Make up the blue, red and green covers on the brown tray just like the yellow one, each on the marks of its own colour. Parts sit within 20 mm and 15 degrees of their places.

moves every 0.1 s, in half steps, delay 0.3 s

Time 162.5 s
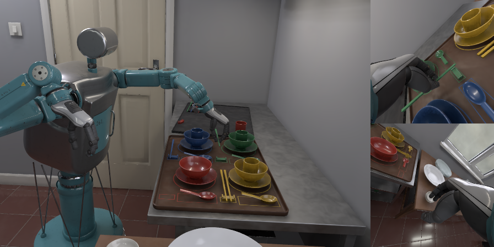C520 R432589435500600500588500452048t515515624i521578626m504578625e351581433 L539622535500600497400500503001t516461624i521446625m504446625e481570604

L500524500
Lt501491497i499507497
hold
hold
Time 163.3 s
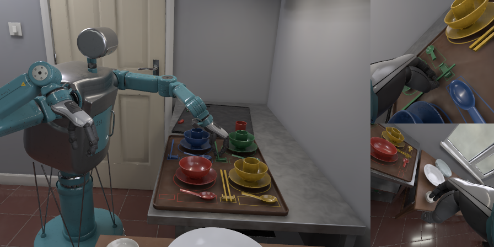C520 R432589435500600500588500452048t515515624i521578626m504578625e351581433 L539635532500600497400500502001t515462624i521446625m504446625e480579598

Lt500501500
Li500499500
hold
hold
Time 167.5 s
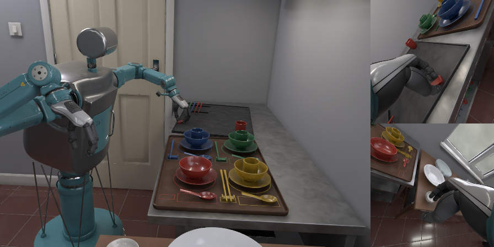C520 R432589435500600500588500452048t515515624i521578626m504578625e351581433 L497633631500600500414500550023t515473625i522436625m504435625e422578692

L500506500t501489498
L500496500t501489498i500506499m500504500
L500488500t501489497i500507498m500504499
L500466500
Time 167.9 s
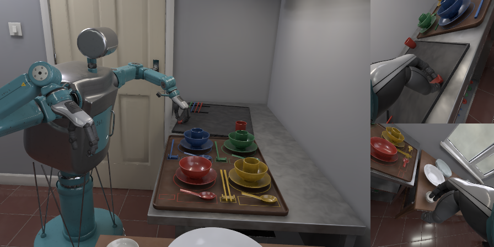C520 R432589435500600500588500452048t515515624i521578626m504578625e351581433 L497634631500600500414500550014t515467624i521439625m504438625e423578692

L500448500
L500460500
hold
hold
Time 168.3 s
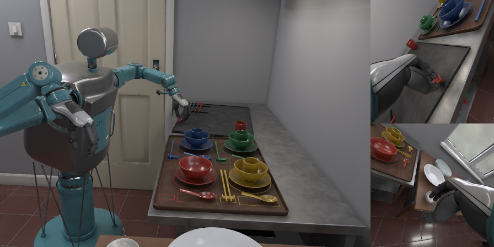C520 R432589435500600500588500452048t515515624i521578626m504578625e351581433 L497629631500600500414500550014t515467625i521438625m504438625e422577692

hold
B503497497
B510487490
B518474481
B524464472
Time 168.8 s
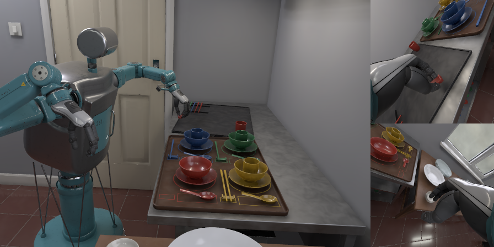C520 R432589435500600500588500452048t515515624i521578626m504578625e351581433 L497626631500600500414500550014t515467624i521439625m504438625e422577692

B528458468
B529458468
B525463472
B518473479
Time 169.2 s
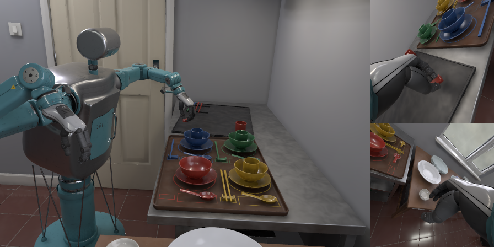C520 R430589421500600500585500447048t515515624i521578626m504578625e349581423 L506626613500600500417500555014t515467624i521439625m504438625e434577678

B509487490
hold
hold
hold
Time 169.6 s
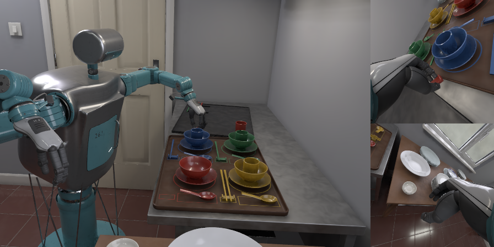C520 R426590397500600500580500440048t515515624i521578626m504578625e345581407 L518626582500600500422500562014t515467624i521439625m504438625e452577654

hold
hold
hold
L499470494500506500500
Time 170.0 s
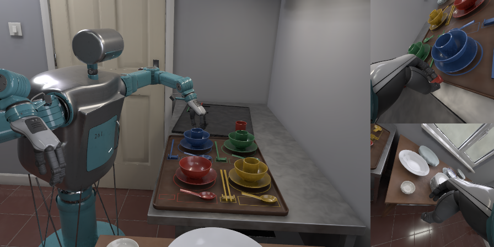C520 R426589398500600500580500440048t515515624i521578626m504578625e345581407 L518626582500600500422500562014t515467624i521439625m504438625e453577653

L498440486500510500500
L492426463500514500500
L486430437500518500500
L481450416500520500500
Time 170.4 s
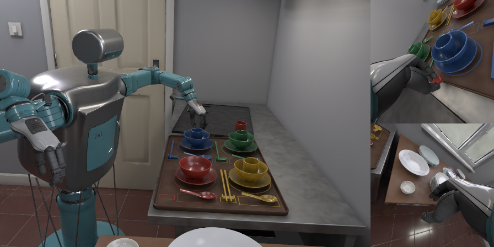C520 R426589397500600500580500440048t515515624i521578626m504578625e345581407 L518624582500600500423500564014t515467624i521439625m504438625e453577653

L479472404500518500500
L478488396500518502500t500489497m501505498
L478496394500518500500e576482444
L478502394500518500500
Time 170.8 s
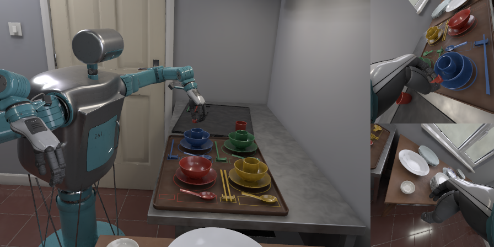C520 R426589397500600500580500440048t515515624i521578626m504578625e345581407 L515610570500600500431500573014t515467624i521439625m504438625e462574649

L478500396500518500500
L478500396498520500500
L478500394498520500500
L478500394498518500500e555486413
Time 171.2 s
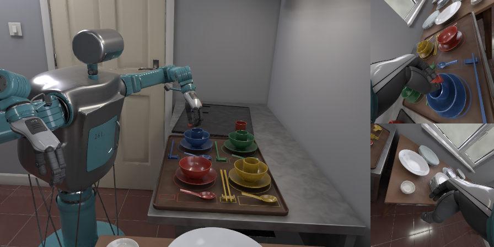C520 R426589397500600500580500440048t515515624i521578626m504578625e345581407 L511608547500600500441500581014t515467625i521439625m505438625e479571637

L478500394500518500500
L478500396500518498500
L478500396498518498500
L478500396498518500500
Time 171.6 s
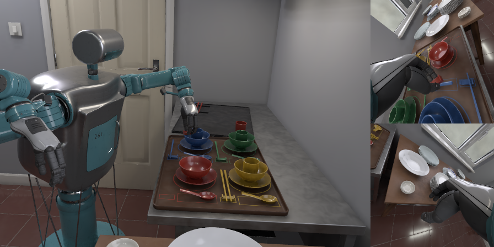C520 R426589397500600500580500440048t515515624i521578626m504578625e345581407 L506608525499600500453500588014t515467625i521439625m505438625e492569619

L478500396500518500500e519492402
L478502396500518500500e511490401
L478504396498518498500
L478510396498518498500
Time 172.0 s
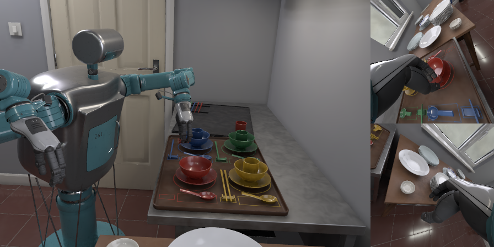C520 R426589397500600500580500440048t515515624i521578626m504578625e345581407 L501608503500600500466500594014t515467625i521439625m505438625e500568598

L478516396498518500500
L478524398498520500500
L481534404500520498500
L483552416500518498500e477530418
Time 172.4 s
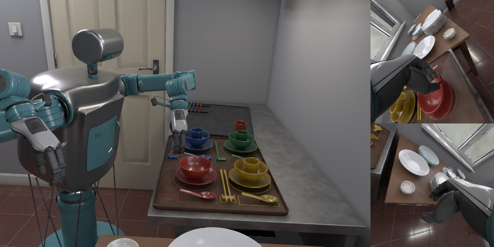C520 R426589397500600500580500440048t515515624i521578626m504578625e345581407 L497609480500600501478499598014t515467625i521439625m505438625e502567576

L485568427498518500500e478540433
L490578451498516500500e481548454
L496576472498514498500e488548474
L498562490e494536489
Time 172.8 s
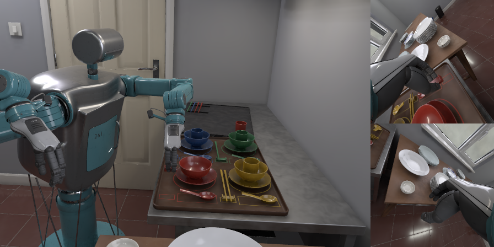C520 R426589397500600500580500440048t515515624i521578626m504578625e345581407 L492617460500600501493499600014t515467625i521439625m505438625e498573555

L500546498
L502524500500500500500t502489497i500506499
hold
hold
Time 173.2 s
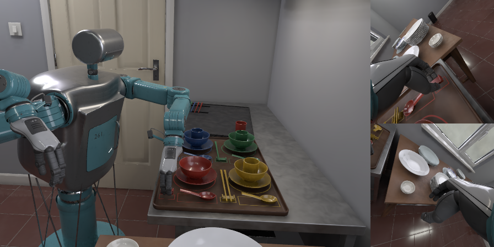C520 R426589397500600500580500440048t515515624i521578626m504578625e345581407 L491632452500600500502500600014t515467625i521439625m505438625e495582548

hold
Lt500494499i499503499m500503499
Lt499500500i499500500m500499500
Lt500501500i500499500
Lt500501500i501498500m500498500
L500502502t500502500i501498500m500498500
Lt500503500i500497500m500497500
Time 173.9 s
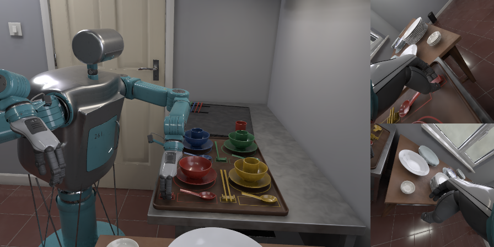C520 R426589397500600500580500440048t515515624i521578626m504578625e345581407 L491635452500600500502500600015t515468625i521439625m505438625e494583548

Lt500507500i500495500m500495500
Lt500508500m500497500
Lt500508499i500498500
hold
L500482500t500502500i499500500m499500500
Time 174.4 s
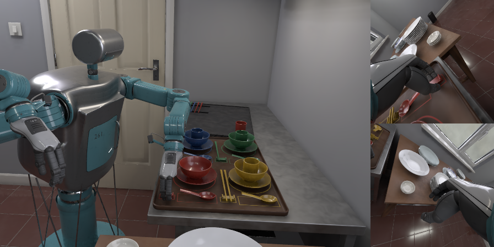C520 R426589397500600500580500440048t515515624i521578626m504578625e345581407 L491635452500600500502500600021t515470625i522435626m505434625e494583548

L500452502500498500500t500498500
L502424512500492500500t500494501i500505500m500505500
L505406530500486500500t500495500m500505500
L508408551500484500500t500495500i500506500m500505500e520438552
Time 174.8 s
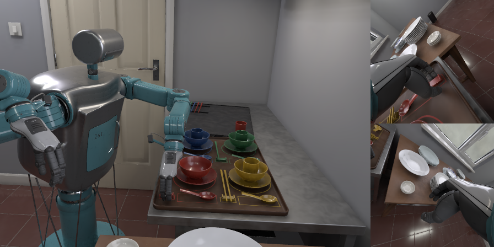C520 R426589397500600500580500440048t515515624i521578626m504578625e345581407 L491634453500600500502500600030t515477624i521432625m505432625e494583548

L511422575500482500500t500495500m500504500
L514442593500482502500
L516458603500482502500t500499500i500502500m500501500
L515472609500482500500t501495499i500504499m500502499
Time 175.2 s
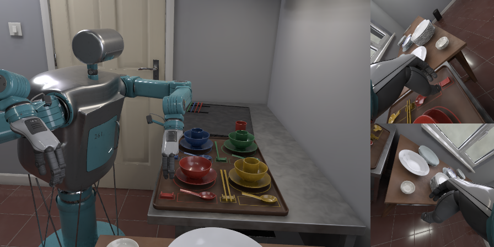C520 R426589397500600500580500440048t515515624i521578626m504578625e345581407 L492616459501600500494500600020t515472624i521437626m504437625e497572555

L515484613502482500500t500499500i500500499m500501500e505482611
L517492613502482502500t500499500i500499500m500500501
L517498613502482502500m500499500
L517502613502484502500
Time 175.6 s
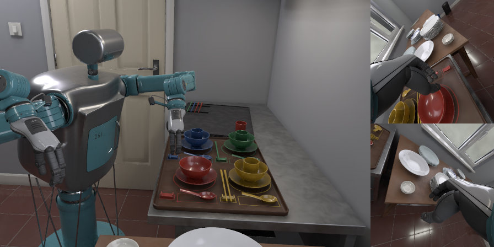C520 R426589397500600500580500440048t515515624i521578626m504578625e345581407 L495606480501600499480501598013t515468624i521440625m504439625e502566575

L518502615502484500500
L516500615500482500500e462502611
L515500613500482502500
L517500613502482502500
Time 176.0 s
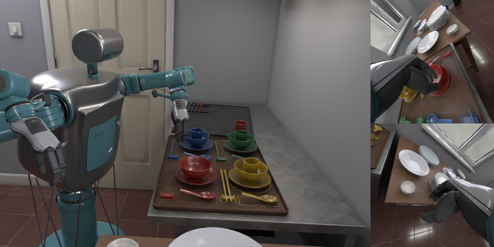C520 R426589397500600500580500440048t515515624i521578626m504578625e345581407 L498605504500600500468500595013t515467624i521439625m504439625e500566599

L517502613502482502500
L517502613502482500500
L517500613502482500500
L517500613502482500500
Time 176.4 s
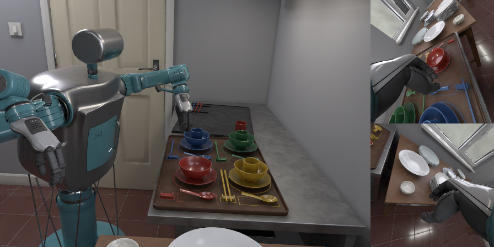C520 R426589397500600500580500440048t515515624i521578626m504578625e345581407 L502605528500600499455501589013t515467624i521439625m504439625e490568622

L515500613500482502500
L515500613500482502500
L517500613502482500500
L517500613502482500500
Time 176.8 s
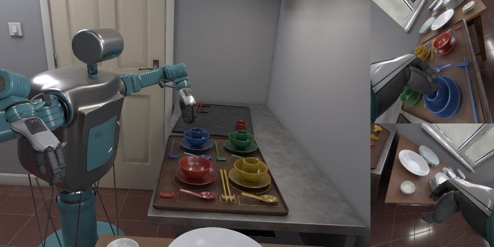C520 R426589397500600500580500440048t515515624i521578626m504578625e345581407 L505605552501600500444500583013t515467624i521439625m504439625e473572641

L517500613500482500500
L517500613500482500500e425516526
L517500613502482500500e436518516
L517500611502482500500
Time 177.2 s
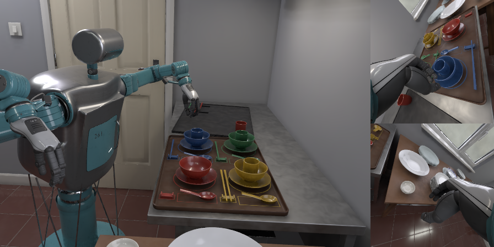C520 R426589397500600500580500440048t515515624i521578626m504578625e345581407 L508605576500600500433500575013t515467624i521439625m504439625e454574653

L517500613502482502500
L515500613500482502500
L517500613500482500500
L517500613502482500500e476508502
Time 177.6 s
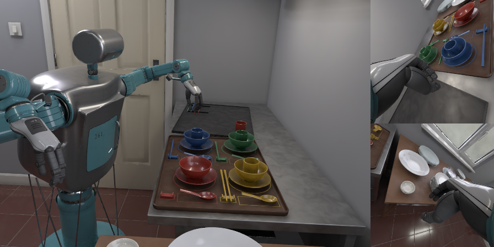C520 R426589397500600500580500440048t515515624i521578626m504578625e345581407 L512605600500600500424501565013t515467624i521439625m504439625e439578657

L515500613502482500500e486510500
L517500611502482500500e494506501
L517500611502482500500
L517502613502482500500
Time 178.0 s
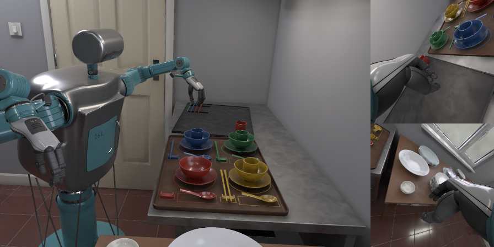C520 R426589397500600500580500440048t515515624i521578626m504578625e345581407 L515605625500600500416500555013t515467624i521439625m504439625e431578657

L517506613502482500500
L517506611500482500500
L517510611500482500500
L517520609502482500500e534500495
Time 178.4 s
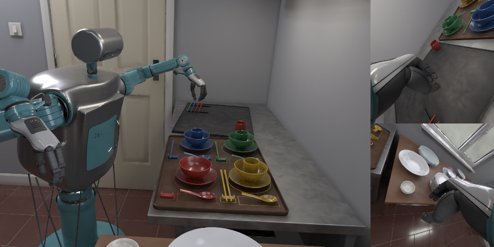C520 R425589397500600500580500440048t515515624i521578626m504578625e345580407 L519605649500600500410500543013t515467624i521439625m504439625e431579657

L516534607504482499500
L517550597502482500500
L514566581502482500500
L511574559502484500500
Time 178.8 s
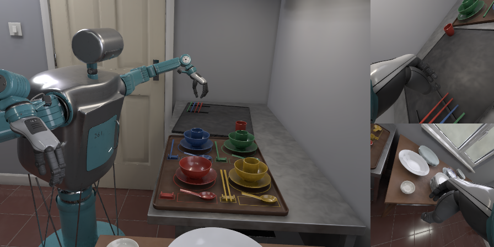C520 R426589397500600500580500440048t515515624i521578626m504578625e345580407 L522608672500600499405500531013t515467624i521439625m504439625e437578657

L505572534502486500500
L502552514502490500500
L501524506
hold
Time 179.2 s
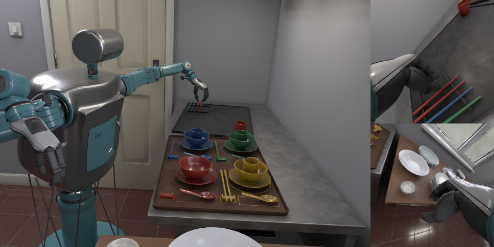C520 R426589397500600500580500440048t515515624i521578626m504578625e345581407 L525621690500600499402500519013t515467624i521439625m504439625e445577655

L502500500
hold
hold
hold
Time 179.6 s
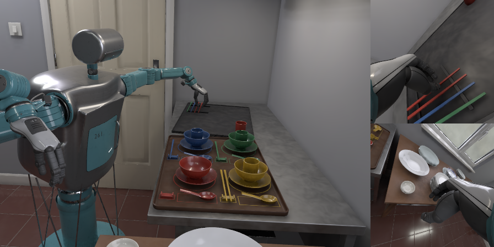C520 R426589397500600500580500440048t515515624i521578626m504578625e345581407 L525628692500600500401500515013t515467624i521439625m504439625e446578655

L498500500
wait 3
L500512498
L500524498500500498500
L500528498
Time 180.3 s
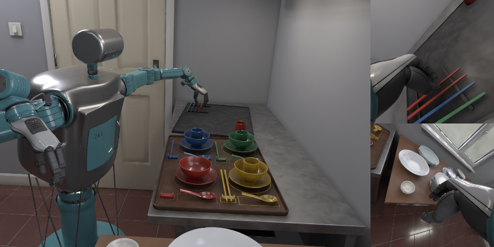C520 R426589397500600500580500440048t515515624i521578626m504578625e345581407 L525628692500600500401500515013t515467624i521439625m504439625e445578655

L500522498t500497500i500503500m500502500
L502512500t500495500i500505500m500504500
L500506500i500505500
Lt500496500i500506500m500504500
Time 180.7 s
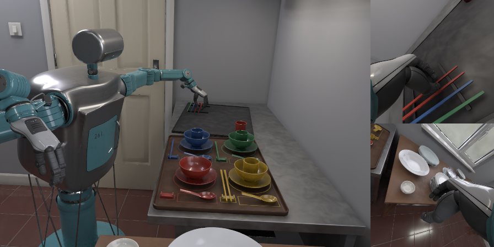C520 R426589397500600500580500440048t515515624i521578626m504578625e345581407 L525632691500600500401500515013t515467624i521439625m504439625e445578655

Lt500496500i500506500m500504500
Lt500501500i500501499m500504500
Li500500499m500505500
L500496500t500496499i500504499m500500499
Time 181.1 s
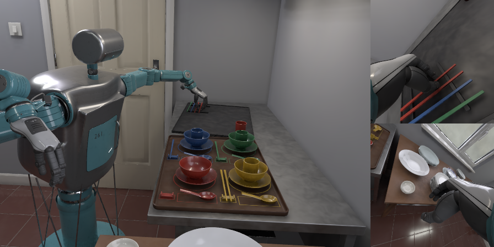C520 R426589397500600500580500440048t515515624i521578626m504578625e345581407 L525633691501600500401501515003t515463625i521445626m504444625e445579655

L500486500t501490497i499507498m500500499
L500464500t501486496i499510497m500500499
L500450500m500503499
L500462500
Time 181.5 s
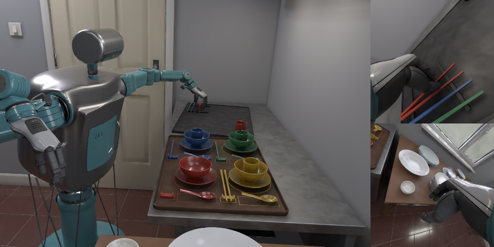C520 R426589397500600500580500440048t515515624i521578626m504578625e345581407 L525633691500600500401500515003t515464625i521446626m504446625e445579655

hold
hold
hold
L502470488
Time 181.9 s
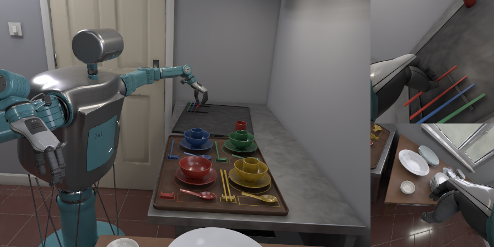C520 R426589397500600500580500440048t515515624i521578626m504578625e345581407 L525625691501600500401501515001t515462624i521447626m504445625e444578655

L502442473500498500500
L502432447
L502440423498498500500e467504507
L504456404498498500500e464506505
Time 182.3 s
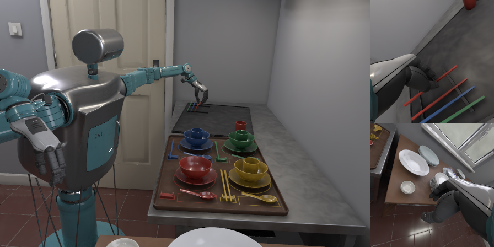C520 R426589397500600500580500440048t515515624i521578626m504578625e345581407 L525621690501600500401501515001t515462624i521447626m504445625e444577656

L502470394e470508505
L501482391498498502500e474502502
L501488389e486498502
L499494389498498500500e492498501
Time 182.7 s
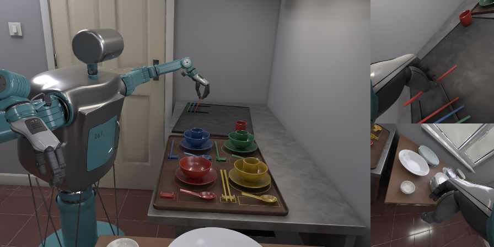C520 R426589397500600500580500440048t515515624i521578626m504578625e345581407 L526610673501600500401501513001t515462624i521447626m504445625e437578657

L497498389
L497500389498498500500
L497500389498498500500
L493500390496496501500
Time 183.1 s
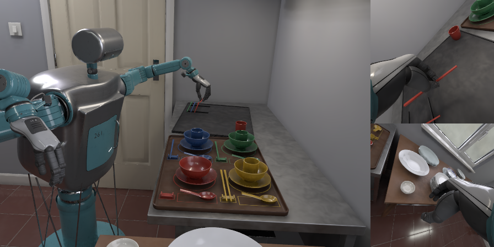C520 R426589397500600500580500440048t515515624i521578626m504578625e345580407 L526607649500600500401500511001t515462624i521447626m504445625e433578657

L493500390
L493500390498498500500
L491500388
L489498388498498500500t503489497m501504498
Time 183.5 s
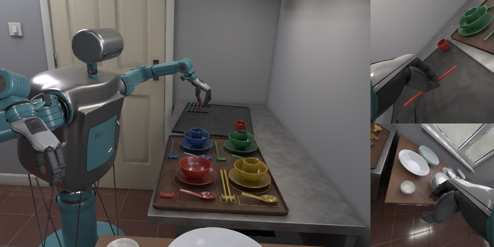C520 R426589397500600500580500440048t515515624i521578626m504578625e345580407 L525607625500600499400500509001t515462624i521447626m504445625e435576657

L489500390
L487500391498498500500
L485500391498496500500
L485500391
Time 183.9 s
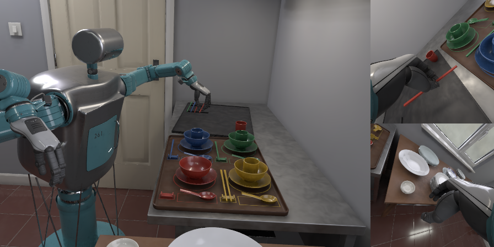C520 R426589397500600500580500440048t515515624i521578626m504578625e345580407 L523607602500600498400500508001t515462625i521447626m504445625e445575655

L485500391498498502500e593492449
L483500391e592486439
L481498392498498500500e591484423
L479500390e588484414
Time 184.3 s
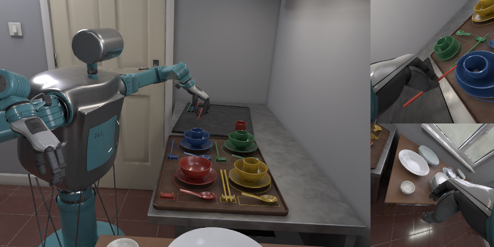C520 R426589397500600500580500440048t515515624i521578626m504578625e345581407 L519607576499600497400500505001t515462625i521447626m505445625e468574645

L479500392500498500500
L477500392500496500500
L476500392
L476500392498498500500e552480387
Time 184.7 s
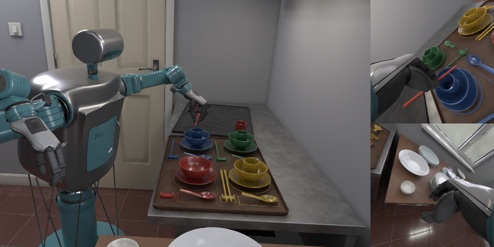C520 R426589397500600500580500440048t515515624i521578626m504578625e345581407 L516607555499600497400500504001t515462625i521447626m505445625e482571633

L476500392e537466387
L472498393498498500500e525454387
L472500393498498500500e515456386
L472500393498498500500e505462384
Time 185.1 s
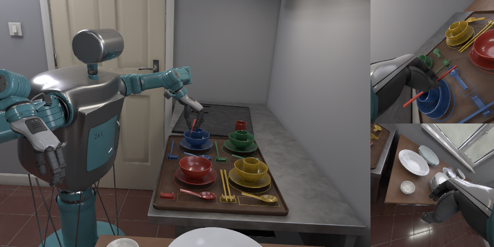C520 R426589397500600500580500440048t515515624i521578626m504578625e345581407 L511607532499600496400499502001t515462625i521447626m505445625e497568610

L470500393498498500500e495464387
L468500394e487474389
L466502396498498500500e481488390
L466508396e475500390
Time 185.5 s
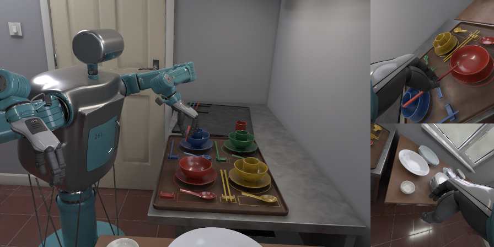C520 R426589397500600500580500440048t515515624i521578626m504578625e345581407 L505607509499600496400499500001t515462625i521447626m505445625e500559585

L466516398498498498500e469510391
L465526400498498498500e464518396
L465536404498498500500e463536404
L469554414498498500500
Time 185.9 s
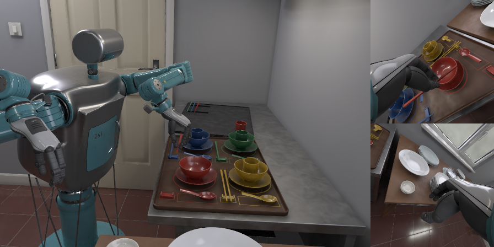C520 R426589397500600500580500440048t515515624i521578626m504578625e345581407 L498608487499600495400499499001t515462625i521447626m505445625e496556561

L473570429
L483580452498498498500e477566453
L492580475e490578475
L497566490e497570490
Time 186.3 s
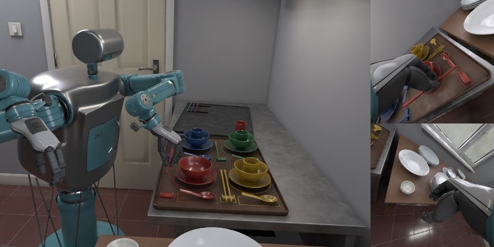C520 R426589397500600500580500440048t515515624i521578626m504578625e345581407 L490618468499600495400499497001t515462625i521447626m505445625e489562541

L500548498e500546498
L500524500
L500508502
hold
